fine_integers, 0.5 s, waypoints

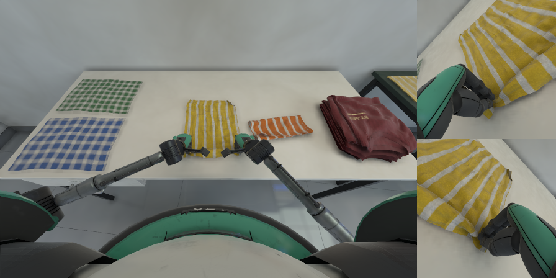R 398 -134 800, 3 0 -100, 100 8 3, 0, tips 14 42 124, 22 48 125, 3 52 126, -13 47 121, -28 49 109. L 397 92 801, 2 0 -100, -100 5 -2, 0, tips 13 -41 124, 22 -49 125, 4 -51 125, -12 -47 121, -28 -49 109. Base. Head 0 54. Camera 94 0 1369, 54 0 -84, 0 -100 0
39796,-13449,80022,21163,22944,243,0,1413,4243,12393,2171,4750,12475,276,5224,12592,-1300,4714,12115,-2798,4868,10905,39676,9226,80081,-21516,22695,-237,0,1293,-4129,12429,2169,-4916,12531,438,-5103,12498,-1231,-4719,12120,-2786,-4881,10934,0,0,0,-6,9474

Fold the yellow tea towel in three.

35296,-13446,82022,21030,23013,290,0,2022,7633,10545,1812,2812,11460,491,4050,11999,-1300,4707,12116,-2785,4917,10903,35176,9229,82081,-21463,22694,-285,0,1952,-7670,10539,1837,-2922,11540,489,-4150,11988,-1227,-4739,12157,-2787,-4874,10934,-4,-2,0,-6,9471
